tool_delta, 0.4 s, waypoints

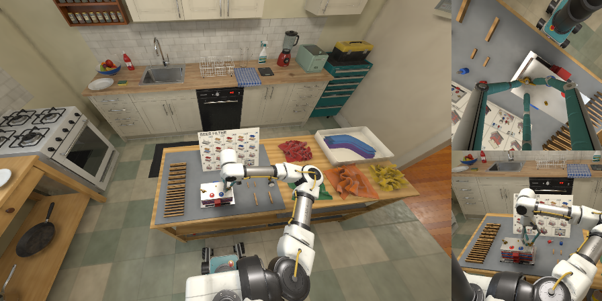R 10 859 384, -1 100 0, -98 -1 -19, 31, tips 0 -20 199, 23 11 200, -18 11 200. Base. Camera 1001, 0 80 61, 100 0 0

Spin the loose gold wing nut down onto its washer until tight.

R502491500500501596498t500495500i490501498m500500500 B500500500
